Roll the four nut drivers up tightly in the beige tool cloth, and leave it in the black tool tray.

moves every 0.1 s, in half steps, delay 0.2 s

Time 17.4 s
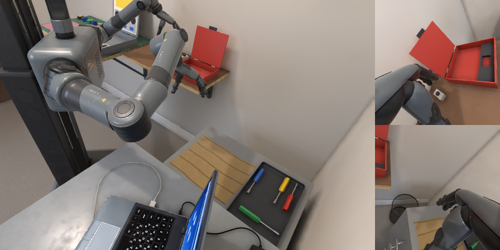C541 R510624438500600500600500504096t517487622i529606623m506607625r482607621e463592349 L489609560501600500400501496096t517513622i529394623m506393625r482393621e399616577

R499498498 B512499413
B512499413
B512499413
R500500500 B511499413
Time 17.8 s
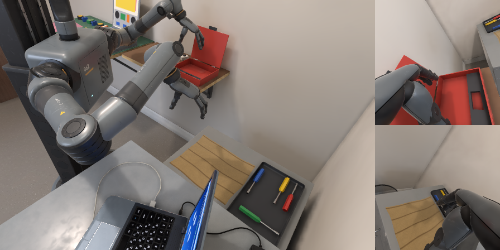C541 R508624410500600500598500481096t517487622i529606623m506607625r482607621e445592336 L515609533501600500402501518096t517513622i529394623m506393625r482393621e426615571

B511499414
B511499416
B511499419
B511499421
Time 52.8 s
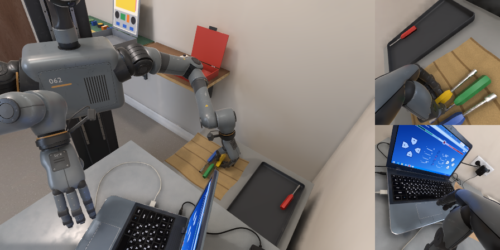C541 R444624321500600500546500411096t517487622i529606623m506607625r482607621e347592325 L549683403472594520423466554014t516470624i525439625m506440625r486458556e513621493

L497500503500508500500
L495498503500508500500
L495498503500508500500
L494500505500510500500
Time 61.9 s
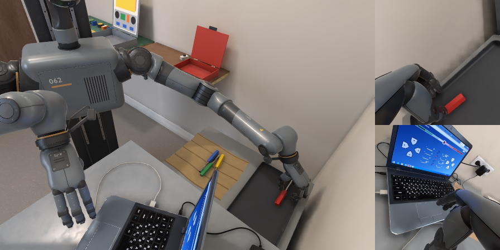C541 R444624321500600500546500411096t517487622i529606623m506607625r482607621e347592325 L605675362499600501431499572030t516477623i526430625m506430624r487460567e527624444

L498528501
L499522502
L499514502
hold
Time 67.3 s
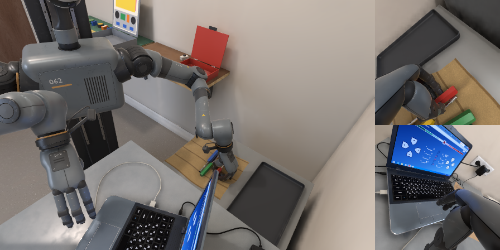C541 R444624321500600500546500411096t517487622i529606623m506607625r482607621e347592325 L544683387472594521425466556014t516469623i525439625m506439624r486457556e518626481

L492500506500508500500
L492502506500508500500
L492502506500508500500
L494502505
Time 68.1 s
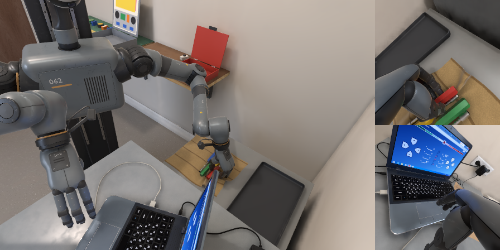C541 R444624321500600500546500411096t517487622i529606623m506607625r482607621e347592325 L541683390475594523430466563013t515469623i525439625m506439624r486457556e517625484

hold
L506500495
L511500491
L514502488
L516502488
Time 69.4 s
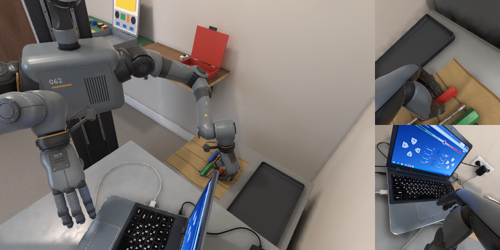C541 R444624321500600500546500411096t517487622i529606623m506607625r482607621e347592325 L545683386475594523430466563013t515469624i525439625m506439624r486457556e519626480

L487498509
L487500509
L487500509
L489500509
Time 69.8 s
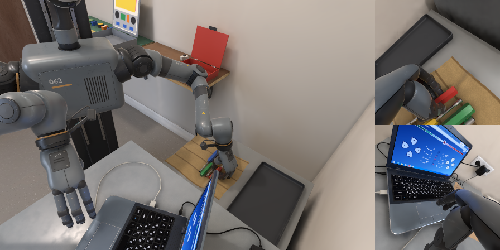C541 R444624321500600500546500411096t517487622i529606623m506607625r482607621e347592325 L543682388475594523430466563013t515469624i525439625m506439624r486457556e518625482

L494500506
hold
hold
L500502500t502489497i500506498m500504498
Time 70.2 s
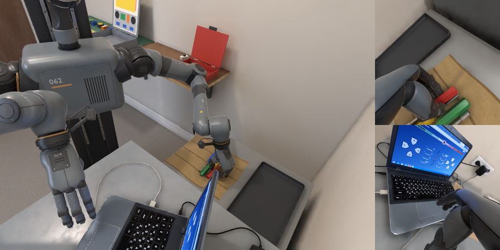C541 R444624321500600500546500411096t517487622i529606623m506607625r482607621e347592325 L541682390475594523430466563013t515469624i525439625m506439624r486457556e517625484

L500506500t501496499i500502499m500501499
L501504498t500501500i500499500m500499500
Lt500501500i500499500m500499500
Lt500502500i500498500m500498500
L500498500t500502500i500498500m500497500
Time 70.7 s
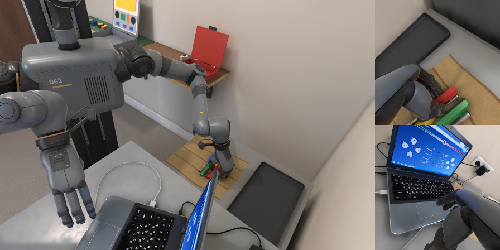C541 R444624321500600500546500411096t517487622i529606623m506607625r482607621e347592325 L541683389475594523430466563016t515471624i525438625m506438624r486457556e517625484

L501494498t501504500i501495500m500495500r500501503
L501490498r500502506
L500480500m500498501r500503507e506484502
L500472500r500501506
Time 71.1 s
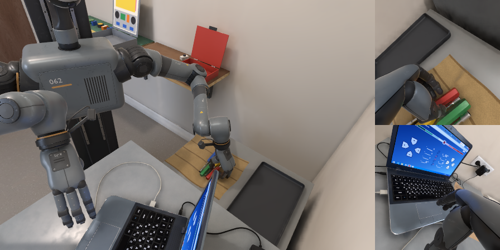C541 R444624321500600500546500411096t517487622i529606623m506607625r482607621e347592325 L541682389475594523430466563022t516473624i525435625m506434624r487458558e518625484

L500464500t501500500r500500504
L500464500r500500503
L500476500
hold
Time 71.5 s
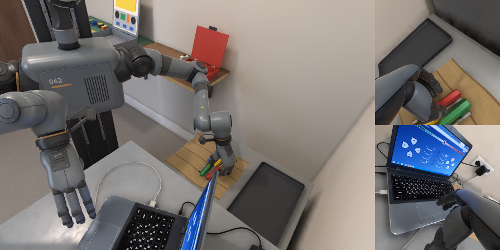C541 R444624321500600500546500411096t517487622i529606623m506607625r482607621e347592325 L541675389475594523430466563025t517474624i525433625m506433625r487460566e519621484

hold
hold
Le506482502
Le516450503
Le521430500
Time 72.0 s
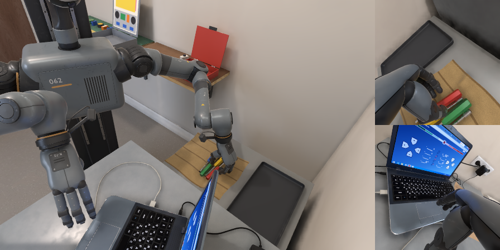C541 R444624321500600500546500411096t517487622i529606623m506607625r482607621e347592325 L541674389475594523430466563025t517474624i525433625m506433625r487460566e519621484

Le520424496
Le517422493
Le515424486
Le510424486
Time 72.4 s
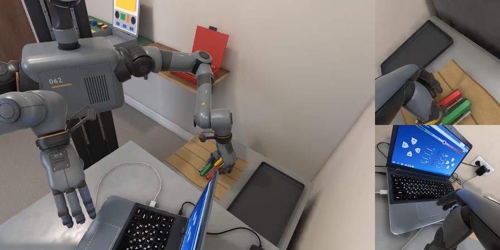C541 R444624321500600500546500411096t517487622i529606623m506607625r482607621e347592325 L541674389475594523430466563025t517474624i525433625m506433625r487460566e524603483

Le507438485
L500498500
hold
hold
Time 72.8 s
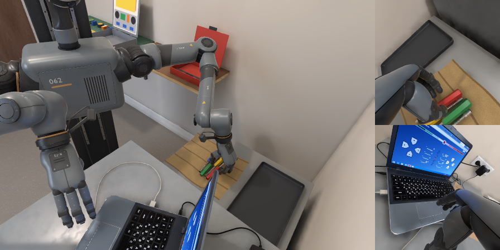C541 R444624321500600500546500411096t517487622i529606623m506607625r482607621e347592325 L541674389475594523430466563025t517474624i525433625m506433625r487460566e525592480

hold
hold
R500494500 L500494500
R500480500e500482500 L500480500e501476498
R500464500e500462500 L500464500e501460498
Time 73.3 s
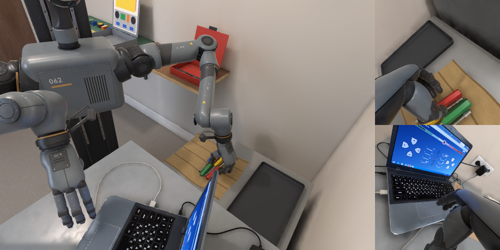C541 R444624321500600500546500411096t517487622i529606623m506607625r482607621e347592325 L541674389475594523430466563025t517474624i525433625m506433625r487460566e525591480

R499454502e500454500 L500454500e500454500
R499454502e500458500 L499456502e500456500
R500462500e500460500 L500462500e500462500
R500480500e498474499 L500478500e500480500
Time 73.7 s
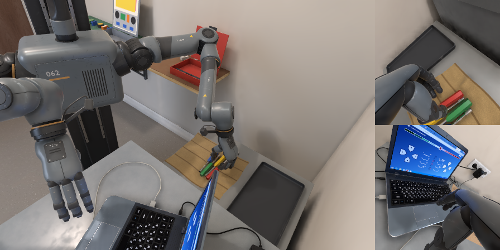C541 R444614322500600500546500411096t517487622i529606623m506607625r482607621e347583325 L541664389475594523430466563025t517474624i525433625m506433625r487460566e525581480

hold
R500500500
hold
hold
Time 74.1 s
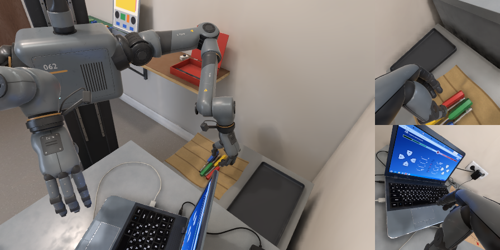C541 R444611322500600500546500411096t517487622i529606623m506607625r482607621e347579325 L541662389475594523430466563025t517474624i525433625m506433625r487460566e525578480

hold
B500500503
B501500512
B501500526
R502500501 L501500502 B502500540
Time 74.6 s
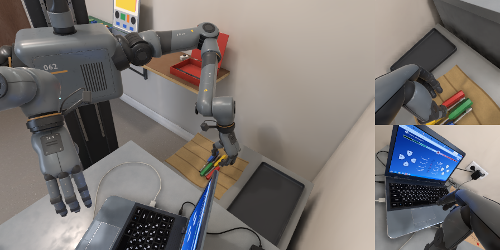C541 R445611322500600500547500412096t517487622i529606623m506607625r482607621e348579324 L542661391474594523430466562025t517474624i525433625m506433625r487460566e525578481

B503500551
L501500502 B503500560
R502500501 B503500566
R501498502 B504500571
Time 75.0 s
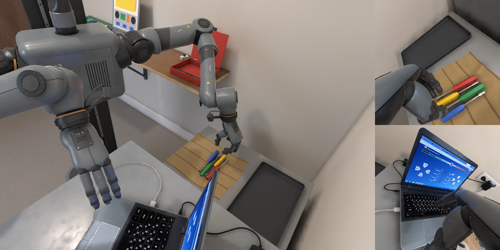C541 R460611327500600500557500418096t517487622i529606623m506607625r482607621e360579319 L548661408472594520423466553025t517474624i525433625m506433625r487460566e521578493

B504500574
B504500576
R500500500 L499500502 B504500574
B504500569
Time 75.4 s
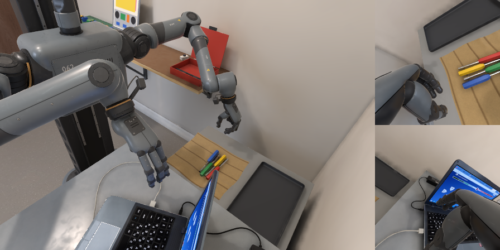C541 R484611341500600500574500432096t517487622i529606623m506607625r482607621e388579311 L552662439468594513413466535025t517474624i525433625m506433625r487460566e508578515

B503500562
L501498498 B503500553
B502500542
R499500498 B501500529
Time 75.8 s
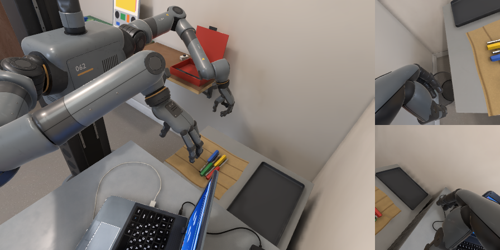C541 R505611361500600500587500450096t517487622i529606623m506607625r482607621e422579311 L550662471466594505407466515025t517474624i525433625m506433625r487460566e487577538

L499500498 B501500516
R497500497 L499498496
hold
hold
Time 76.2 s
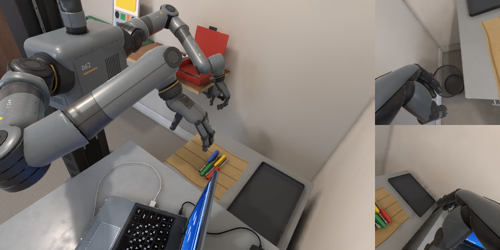C541 R510611367500600500590500456096t517487622i529606623m506607625r482607621e430579312 L548662479466594503407466510025t517474624i525433625m506433625r487460566e481578542

hold
hold
hold
hold
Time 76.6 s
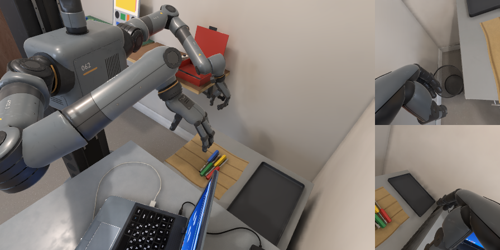C541 R510611366500600500589500455096t517487622i529606623m506607625r482607621e429579311 L548661478466594504407466510025t517474624i525433625m506433625r487460566e482578542

Rm500496500
Rm500476498r501485501
Rm500449481r504457493
Ri500499500m500444457r505438466
Rm500463456r503450449
Rm500486472r501475457
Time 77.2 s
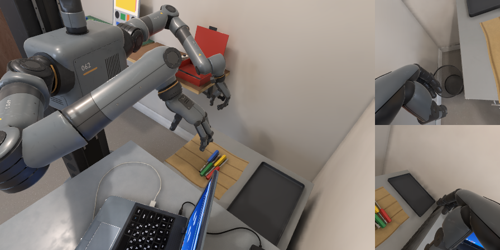C541 R510611366500600500589500455090t517487622i529606623m506582622r484590622e429579311 L548661478466594504407466510025t517474624i525433625m506433625r487460566e482578542

Rr500495478
Rm500499495r500499493
Rr500501495
Lt500502501i501496501m500502499
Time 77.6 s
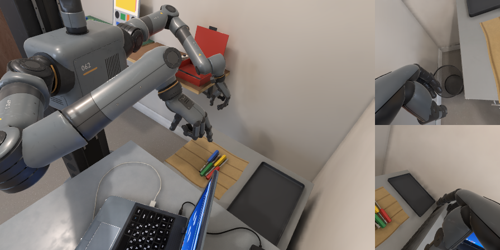C541 R510611366500600500589500455071t517487622i529605624m506544579r487540571e429579311 L548661478466594504407466510025t517474624i525433625m506433625r487460566e482578542

Lt499513502i501485503m500513489
Lt499526501i502475502m500519473
Lt500532498i503469498m500521458
Lt501527496i503476496m500509464
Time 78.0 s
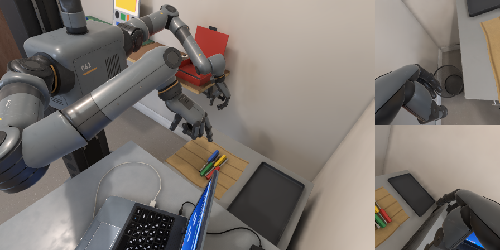C541 R510611366500600500589500455071t517487622i529605624m506544575r487541567e429579311 L548661478466594504407466510029t517477625i526427626m506437622r487460566e482578542

Lm500503482
Lm500502494
Lm500501496
hold
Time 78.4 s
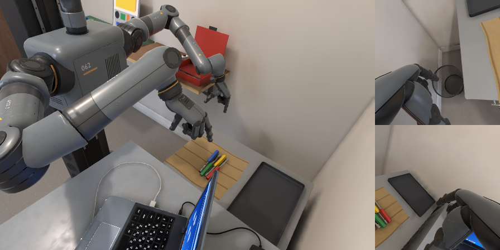C541 R510611366500600500589500455071t517487622i529605624m506544575r487541567e429579311 L548661478466594504407466510069t517511622i529395624m506455579r487460566e482578542

R500502500t500502500i499496501 L501500498t500494502i500502501
R509518505t500507502i499488502 L506504479499506498500t500486502i499507501
R520538510500502500500t500512502i498484499 L514512454497512495500t500483498i499511501
R533560516500504500500t500514501i499486496 L523518430496518493500t500486495i499511500
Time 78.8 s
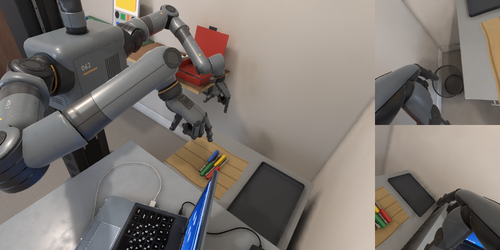C541 R510612366500600500589500455069t517487622i529603624m506544575r487541567e430580312 L548661478466594504407466510067t517510623i529396624m506456575r487460566e482581542

R542578521500504500500i499489490 L531522411495522488500t500489489i499512495
R546588520501504498500t500505499i499489486 L533524399493526488500t500489486i499512489
R547588518501506498500t500503496i499489489 L531524399493526488500t500489489i499513485
R546588514501506498500t500507491i500494494 L530524401494526486500t500495494i499511488
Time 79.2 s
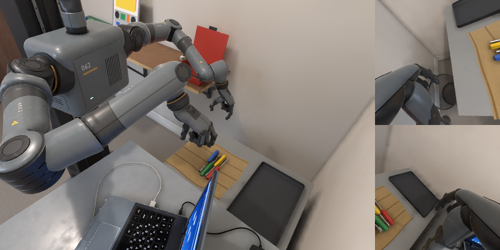C541 R518626370499600500588501453044t517503624i527583618m506544575r487541567e438587316 L554666461473596505407473525040t517491616i527412623m506456575r487460566e490600535

R545588510501504498500t500512484i500497498 L532526401494526486500t500497498i500504494
R545590503501504498500t500510486i500498499e523546528 L532526401493526488500t500498500i500503499
R547590498t500509492e520548529 L532524401493524488500i500501500
R547590491501502498500t500500503i500495499m500500499 L532524403493524488500t500496499i499505499m500500498r500500499
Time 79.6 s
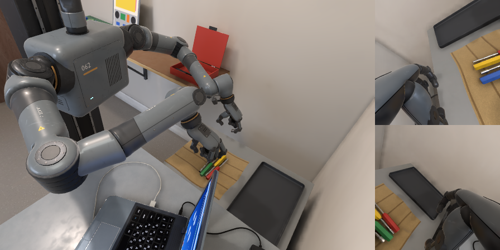C541 R527643373500600500587500450032t517511616i527575609m506544575r487541567e443593320 L560670442482598506411481542026t517483608i527424609m506456575r487460566e496611525

R546588487501502498500t500501500i500499500m500500499 L532526403493526488500t500500499i500501500m500500499r500500501
R545588482501504498500t500503498i500497499 L532524403491526487500t500497499i500504499m500500499r500500499
R546586480t501510495i500494498m500500498r500500498 L532524407491524487500t500501501i500500501m500500501r500500501
R538572484t500502498i500501500m500500501r500499500 L528522423493520488500t500500501
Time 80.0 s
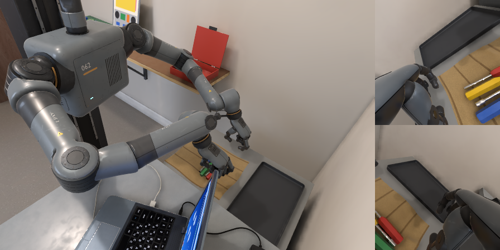C541 R538666371499600500586501448024t517517610i526572608m506544574r487541567e448604328 L568676417492600504422491561022t517480607i526427609m506456574r487460566e504621504

R527552487499502498500t500499500i500503501m500500501r500500501 L520516441495514490500
R515528492r500500501 L512508468497508495500i500499500
hold
R501500498500500500500 L502500501
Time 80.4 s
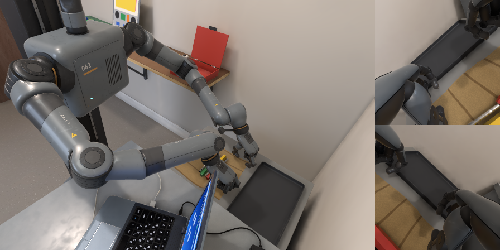C541 R545679367500600500585501447019t518521607i526571608m506544575r487540566e451608333 L573680402499600501430499571022t517480608i526427609m506456575r487460567e507623494

hold
R500500500 L499500502498500499500
R499512504 L501514502
R496530507 L504530501
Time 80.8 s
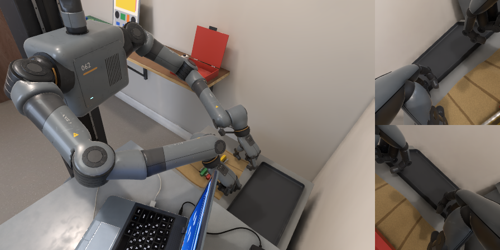C541 R545681367500600500585500447022t517520607i526573609m506544575r487540567e451609334 L574681400500600500431499572022t517480608i526427609m506456575r487460567e507623493

R496536505 L502536499
R497532503 L500530500
R498526501e496518507 L500524500
R499520502 L499522502
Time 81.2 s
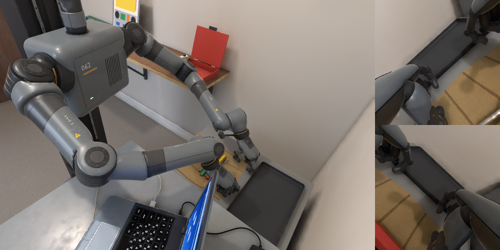C541 R545686368500600500585500447022t517520607i526573609m506544575r487540567e452611335 L574686401500600500431500572022t517480608i526427609m506456575r487460567e506625491

R500512500 L499516502
hold
R502504499
Lt500501501
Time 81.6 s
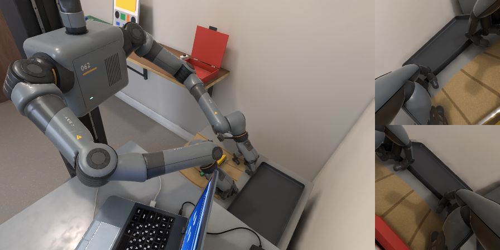C541 R544690368500600500585500447022t517520607i526573609m506544575r487540567e451613337 L575688400501600499431501572022t517480607i526427608m506456575r487460567e506626490

hold
R502502501
R502506501 Li500499501
R500508500
R501508498 Lt500502501
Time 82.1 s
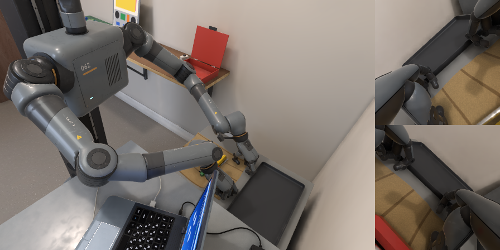C541 R545690368500600500585500447022t517520607i526573609m506544575r487540567e451614337 L575688400501600499431501572022t517480607i526427608m506456575r487460567e506626491

R501508498
hold
Rt500500501
Rt500503501i500497501 Lt500497501i500503501
Rt500504501i500496501 Lt500496501i500504501
Rt500504500i500495500 Li500505500
Rt500503500i500495500 Lt500497500i500505500
Rt500502500i500495500 Lt500498500i500505500
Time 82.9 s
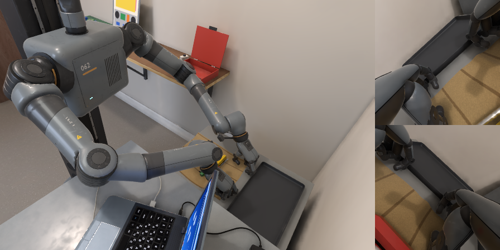C541 R545690368500600500585500447018t517522607i526570609m506544575r487540567e451614337 L575688400501600499431501572019t517478607i526430609m506456575r487460567e506626490

Ri500495500 Lt500498501i500504501
Rt500502500i500495500 Lt500498501i500504501
Rt500503501i500496501 Lt500497501i500504501
Rt500504501i500496501 Lt500496500i500505500
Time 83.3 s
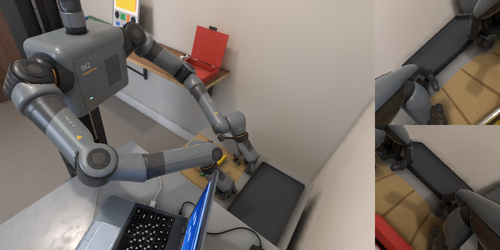C541 R545690368500600500585500447013t518525607i526565609m506544575r487540567e451614337 L575689400500600499431501572014t518476607i526435608m506456575r487460567e506626490

Rt500504501i500496501 Li500505500
Rt500504500i500495500 Lt500497501i500504501
Ri500495500 Lt500497501i500504501
Rt500503500i500495500 Lt500497501i500504501
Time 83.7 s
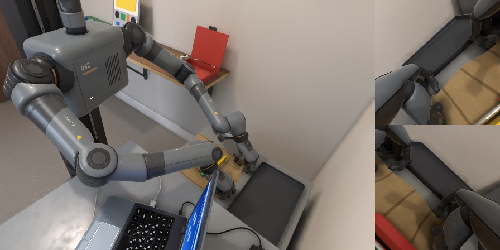C541 R545690368500600500585500447007t518528607i525560609m506544575r487540567e451614337 L575689400500600499431501572008t518472607i525440608m506456575r487460567e506626490

Ri500495500 Lt499497501i499504501
Rt500503501i500495500 Lt499497501i499504501
Rt499504501i499495500 Lt499497501i499504501
Rt499504501i499496500 Lt500497501i500505500
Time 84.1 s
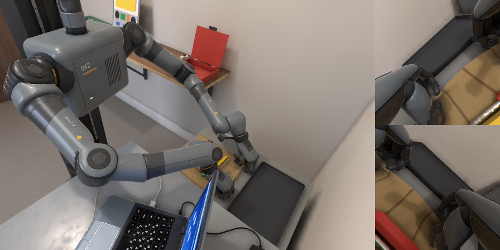C541 R545690368500600500585500447001t518532607i525554609m506544575r487540567e451614337 L575688400500600499431501572002t518469607i525444608m506456575r487460567e506626490

Rt500504500i500496499 Lt500496501i500505500
Rt500501501
Rt500502499m500500499 Lt500501501i500502500
Rt501505498i500495497m500500497r500500497 Lt500498499i500503498m500500499r500500499
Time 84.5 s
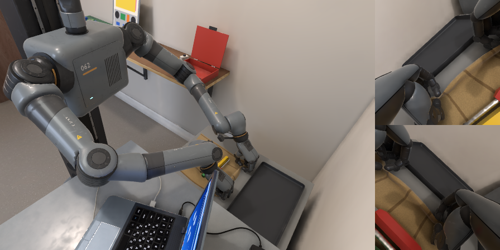C541 R545690368500600500585500447000t517535607i524550609m506544575r487540567e451614337 L575688400500600499431501572000t517465607i524449609m506456575r487460567e506626490

Rt501507497i500493495 Lt501495498i500505497m500500497r500500497
Rm500500497r500500497 Lt501493498i500506496
Rm500500497r500500497 Lm500500497r500500497
R498500499m500500497r500500497 L497508503m500500497r500500497e501496504
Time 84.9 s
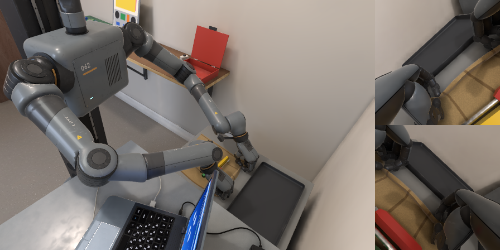C541 R545690368500600500585500447000t517536607i524549608m506544572r487541564e451614337 L575689400500600499431501572000t517464606i524450608m506456574r487460566e506626490

R495482503m500500497r500500497 L491492508m500500497r500500497e502492515
R489460507m500500497r500500497 L486474512m500500497r500500497e501490525
R478448518m500500497 L483458516m500500497r500500497
R465454527m500500497r500501497 L478454518i500507496m500500497
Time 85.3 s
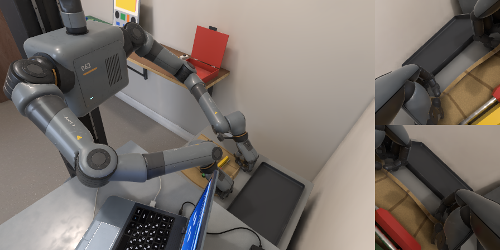C541 R544688369500600500585500447000t517536607i524549608m506544569r487541561e451612335 L573687401500600500431500572000t517464607i524450608m506456570r487460562e506625493

R455472537m500500497 L469460526m500500497r500499497
R450490541 L460470534m500500497
R452508540m500501498r500501499 L455488537
R458520533 L456504535m500499498r500499499
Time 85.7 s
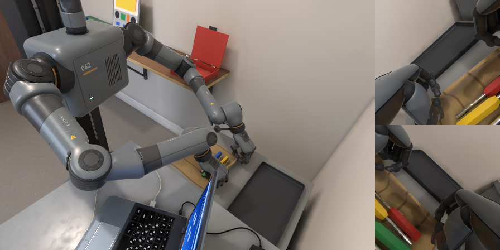C541 R537680374500600500585500447000t517536607i524549608m506544565r487541558e449610332 L569679405500600500431500572000t517464607i524450609m506456566r487460559e505623500

R467526527r500501499e490522505 L461516532
R478522518 L467522527r500499499
R489512509 L472522523r500499499
L481518515
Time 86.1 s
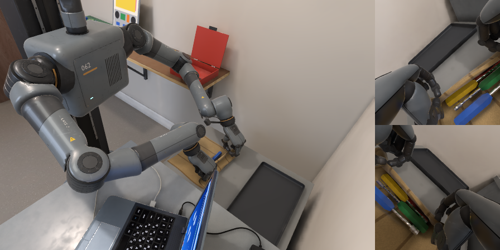C541 R528684383500600500585500447000t517536607i524549608m506545563r486542557e447613332 L559680414500600500431500572000t517464607i524450609m506455564r487458557e499623512

L491510508
hold
hold
hold
